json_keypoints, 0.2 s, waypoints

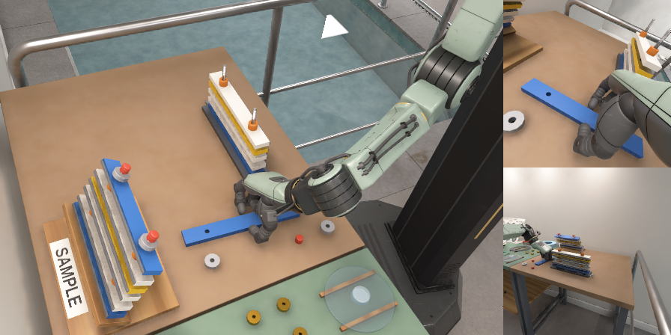R 558 160 1, 25 6 -97, 24 -97 0, 19, tips 22 30 129, 23 82 131, 8 54 76, -14 52 67. Base. Camera 733 692 812, -20 -63 -75, -98 20 9
{"arm": {"points": [527.3, 152.6, 117.4, 552.9, 179.3, 1.5, 562.3, 141.2, 1.5], "thumb": [22.3, 29.5, 128.8], "index": [22.8, 82.2, 130.7], "middle": [8.4, 53.5, 76.1], "ring": [-13.8, 51.9, 67.5]}, "base": [0.0, 0.0, 0.000]}

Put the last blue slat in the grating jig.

{"arm": {"points": [530.2, 149.3, 129.9, 550.4, 181.6, 13.7, 567.3, 137.6, 14.0], "thumb": [22.3, 23.5, 129.3], "index": [21.8, 88.2, 130.7], "middle": [8.3, 53.0, 79.6], "ring": [-13.8, 50.9, 70.5]}}
